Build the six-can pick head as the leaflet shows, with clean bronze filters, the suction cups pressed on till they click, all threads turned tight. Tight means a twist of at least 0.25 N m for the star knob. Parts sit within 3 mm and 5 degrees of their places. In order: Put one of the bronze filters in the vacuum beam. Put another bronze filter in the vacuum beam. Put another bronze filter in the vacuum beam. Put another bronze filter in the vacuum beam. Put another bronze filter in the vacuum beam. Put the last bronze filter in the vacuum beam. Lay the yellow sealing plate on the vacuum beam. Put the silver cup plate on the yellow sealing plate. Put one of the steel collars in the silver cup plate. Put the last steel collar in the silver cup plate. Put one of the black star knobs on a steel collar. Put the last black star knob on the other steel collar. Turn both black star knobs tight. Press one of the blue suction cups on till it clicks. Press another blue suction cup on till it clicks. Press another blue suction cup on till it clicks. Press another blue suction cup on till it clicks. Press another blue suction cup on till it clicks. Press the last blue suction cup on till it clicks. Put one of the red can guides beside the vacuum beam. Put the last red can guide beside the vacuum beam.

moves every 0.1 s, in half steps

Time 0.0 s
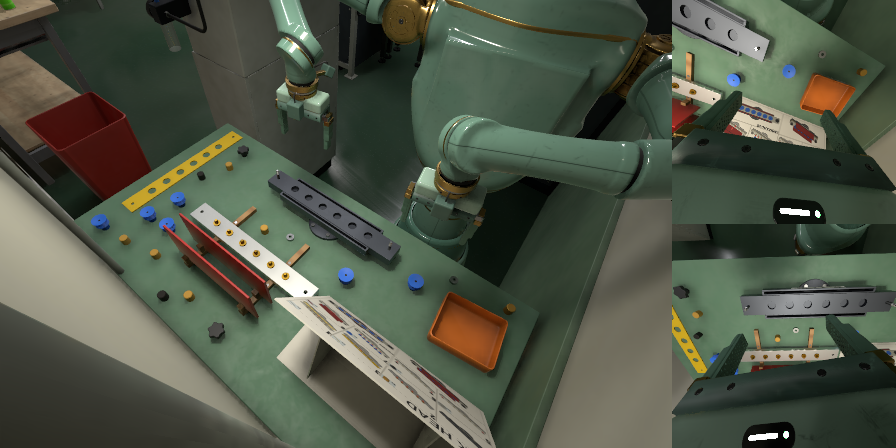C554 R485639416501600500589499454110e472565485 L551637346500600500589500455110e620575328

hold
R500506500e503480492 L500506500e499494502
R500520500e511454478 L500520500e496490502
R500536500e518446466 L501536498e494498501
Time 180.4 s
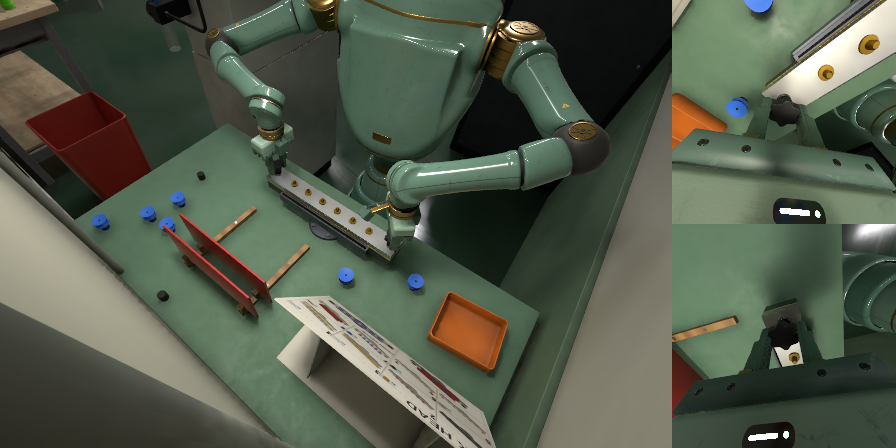C554 R462677428500600500574499567034e423619489 L539677365500600501507499600034e606596362

R495500509497620501500 L497498498499624502500
R495500509497620501500e499498506 L496498500499624502500
R495500509499622502500 L496498500499626502500
R497500510500620500500 L497498501499624502500
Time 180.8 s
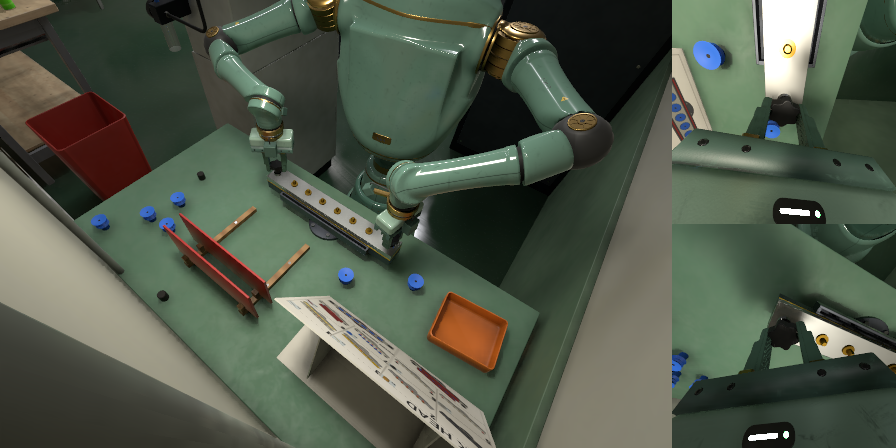C554 R461677428500600500599500486034e423618490 L539677365500600500582499557034e604592362

R498500508500622500500 L497498501499624502500
R500500509500620500500 L497498501499624502500
R500500509500622500500 L497498501499626502500
R500500509500620500500 L497498501499624502500
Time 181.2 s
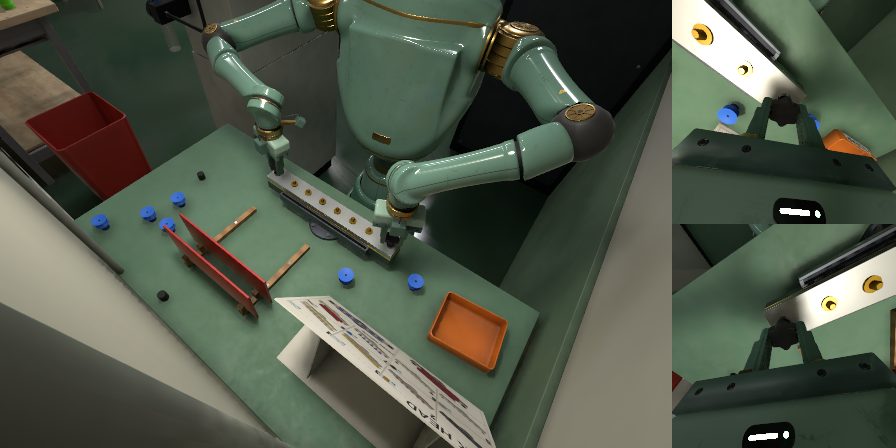C554 R461677428500600500553500415034e422616489 L538678365500600500596500473034e602588362

R501500507499620502500 L499498502499624502500
R502500508497620501500 L499498502499624502500
R502500505498590499500 L499498502499592502500
R502500505498544499500 L500498500499546502500
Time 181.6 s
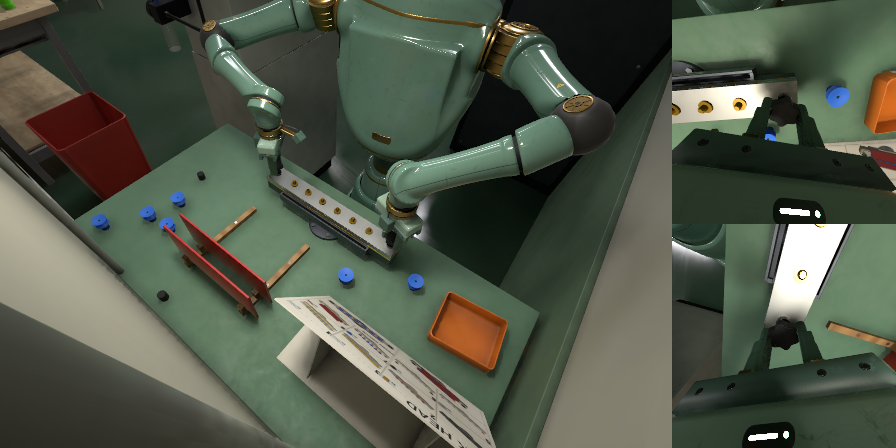C554 R461677428500600500483500401034e421614489 L538678365500600500552500415034e600585362

hold
R503500504500500500500
hold
hold
R502498501500500500500
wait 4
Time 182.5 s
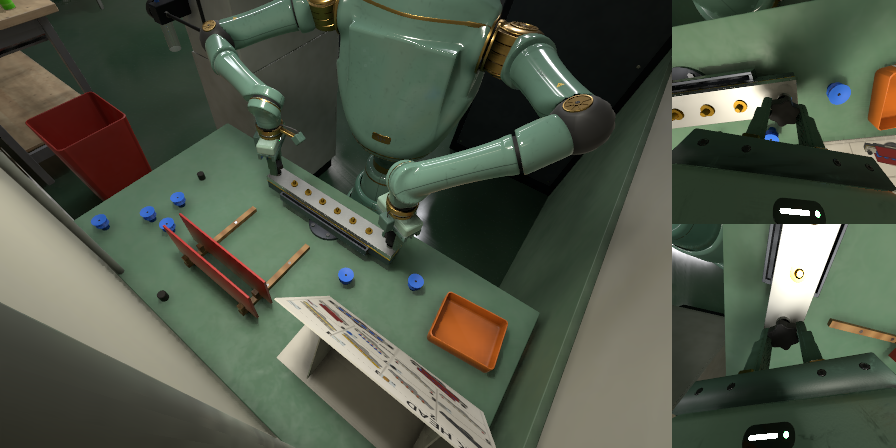C554 R461677428500600500481500402034e421614489 L538678365500600500551500414034e600584362

R502498501500500500514 L500498500500500500514
hold
hold
hold
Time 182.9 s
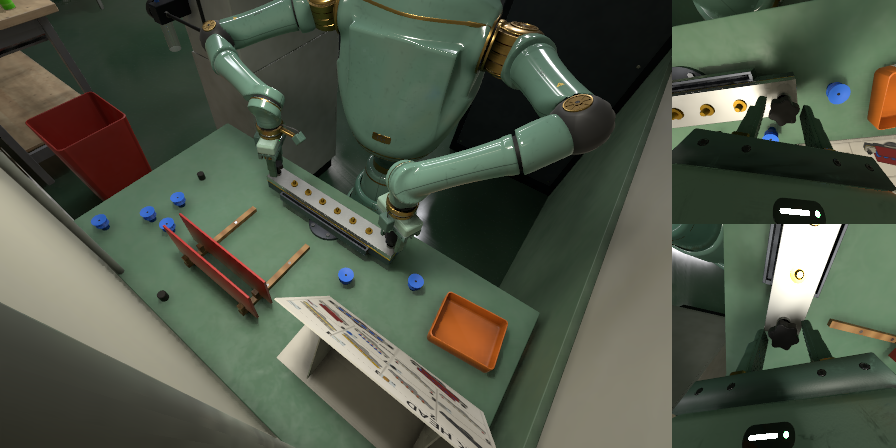C554 R461677428500600500481500402048e421614489 L538677365500600500551500414048e600584362

R499500502500476500500 L502500501500478500500
R501500503500430500500 L502500501500432500500
R503500504500394500500 L501500503502396501500
R501500503500384500500 L499500502501382503500
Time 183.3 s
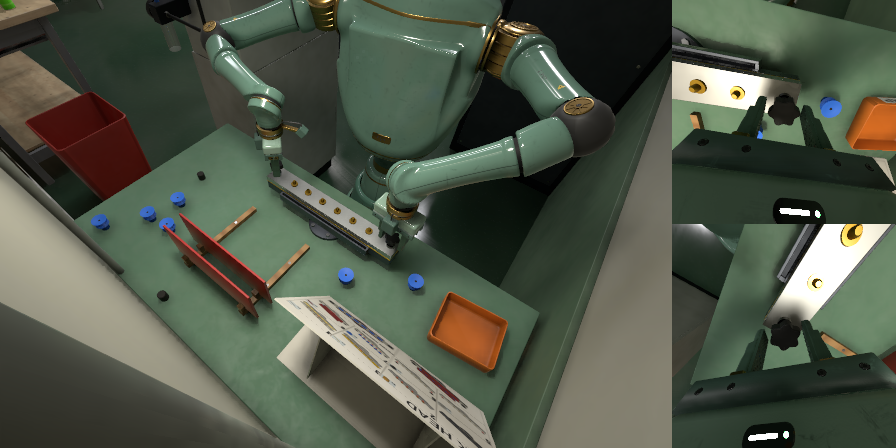C554 R461677429500600500524500403048e422615489 L538677365500600500581500442048e601586362

R501500503502380501500 L502500501500380500500
R500500500502380501500 L500498500500380500500
R500498500502380501500 L500500500500380500500
R500498500502380501500 L500500500502380501500
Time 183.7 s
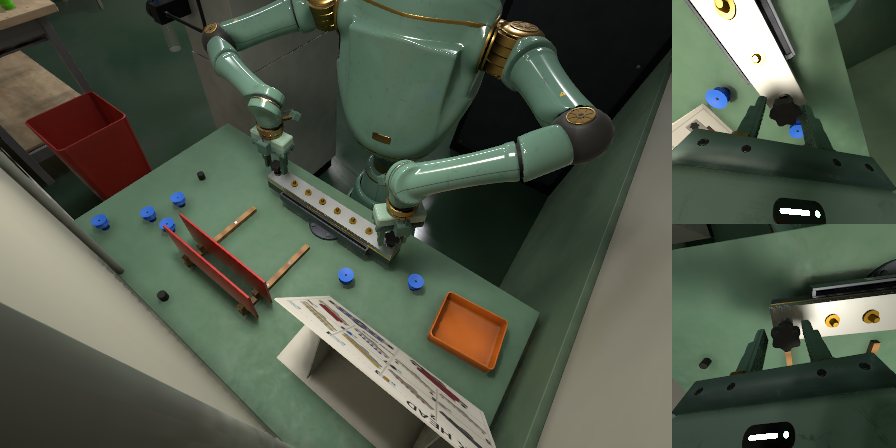C554 R461677429500600500590500456048e422616490 L538677365500600500597500525048e603590362

R502500501502380501500 L501500503502380501500
R502500501502378501500 L501498503500380500500
R500500500502380501500 L502498501500380500500
R500500500502380501500e503512504 L500500500500380500500
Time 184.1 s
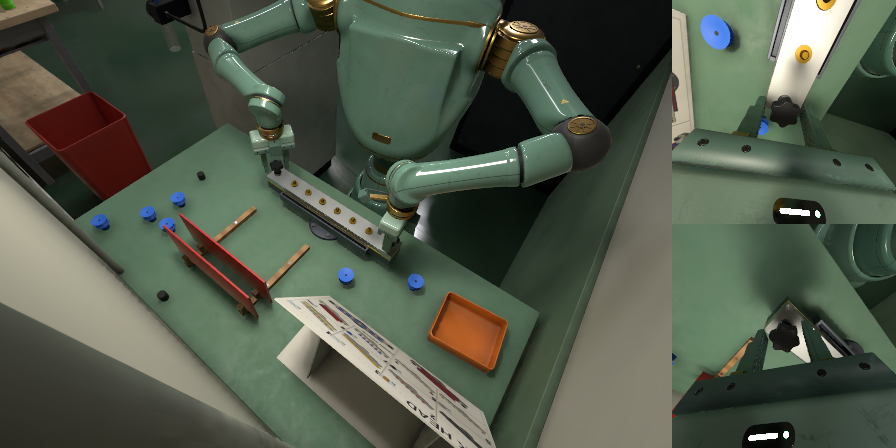C554 R461677429500600500592500540048e422618490 L538677365500600500543500590048e605595362

R502500501502380501500 L500500500500378500500
R502498501500380500500 L500500500500380500500
R500498500500380500500 L500498500499380502500
R499500502502380501500 L499500502500380500500
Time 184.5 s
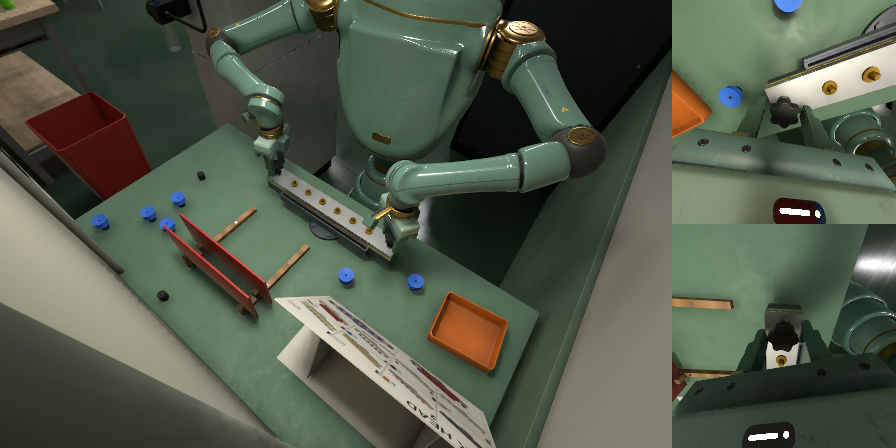C554 R461677429500600500528500596048e423620491 L538677365500600500458500591048e607600362

R501500503502380501500e506516501 L501500503502380501500
R500498500502380501500 L500500500500382500500
R500500500502380501500 L500498500500382500500
R500500500502380501500 L500498500500380500500
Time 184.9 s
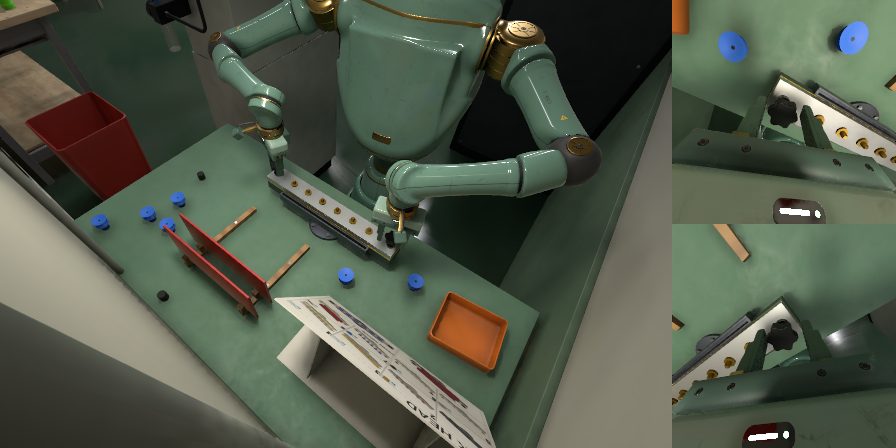C554 R461677429500600500445500583048e424623491 L538677365500600500404500527048e609605363

R502500501500380500500 L502500501500378500500
R502498501500380500500 L502500501502378501500
R499498502502380501500 L499500502502380501500e504522505
R500500500502378501500 L499500502500380500500
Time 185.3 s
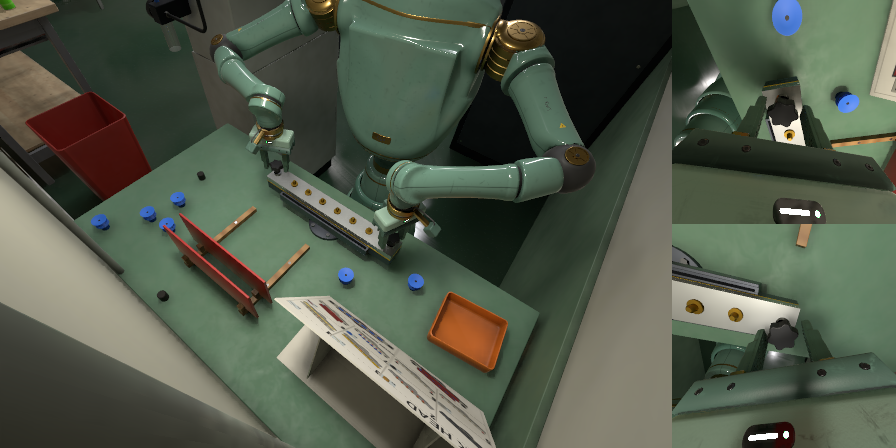C554 R461677429500600500401500511048e425625492 L538677365499600500418500443048e610611364

R500500500500402500500 L499500502500402500500
R502500501500448500500e505512503 L502500501500448500500
R502498501500484500500 L502498501500484500500
hold
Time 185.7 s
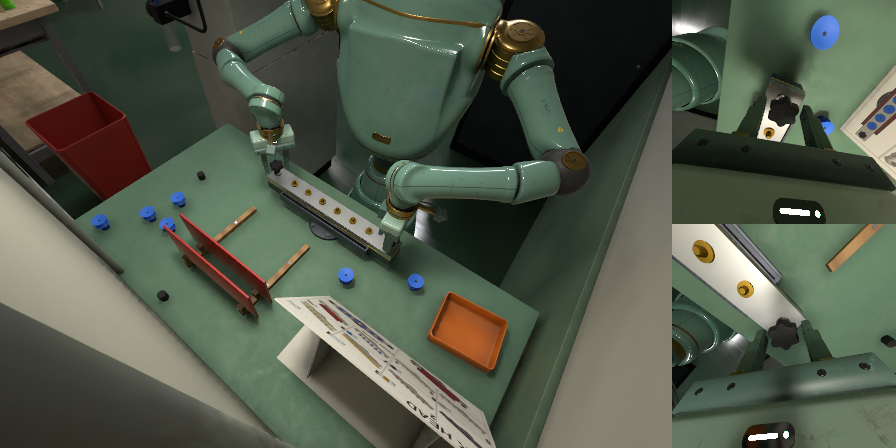C554 R461677429500600500406500466048e426627492 L538677365499600500451499413048e610614364

R499500502
L500500500
R500500500500500500460 L500500500500500500460
R500500500500500500460 L500500500500500500460
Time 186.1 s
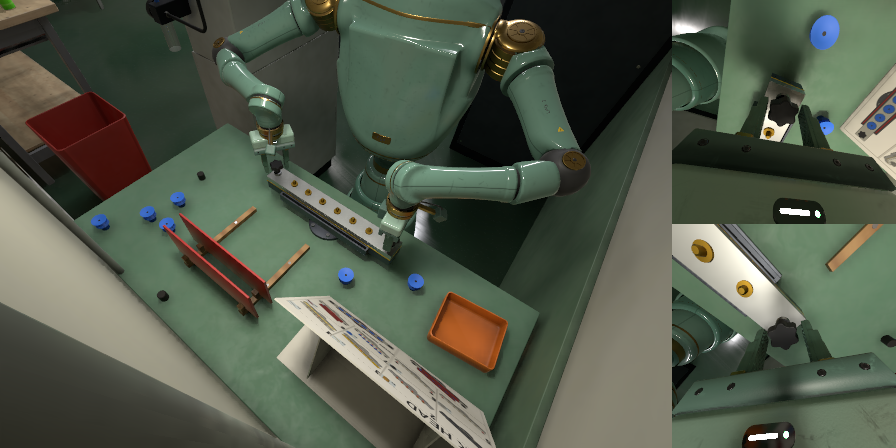C554 R461677429500600500406500467035e425627492 L538677365500600500451500413035e610614364

R500500500500500500465 L498500499500500500465
hold
R500500500500522500500 L498500499500522500500
R500500500500568500500 L498500499500568500500
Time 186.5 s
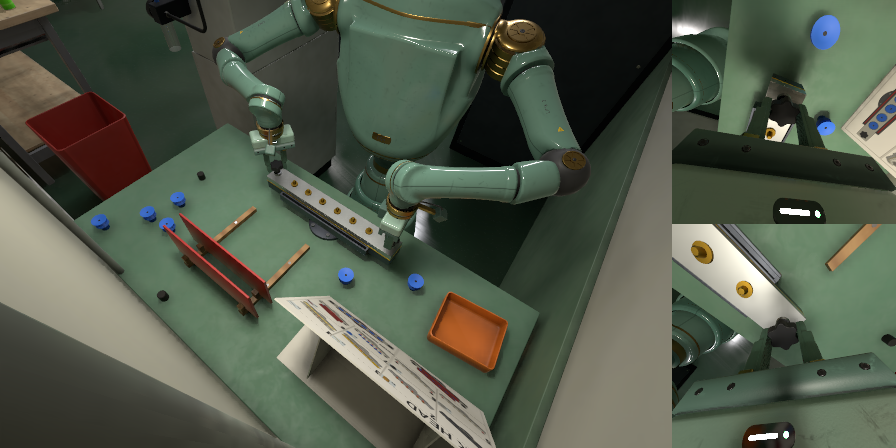C554 R461677429500600500404500472034e425626492 L538677365500600500447500415034e610613364

R500500500500604500500 L498500499500606500500
R500500500498618499500 L499500497497620501500
R498500499498620499500 L499500497497622501500
R497500501498620499500 L499500497497622501500
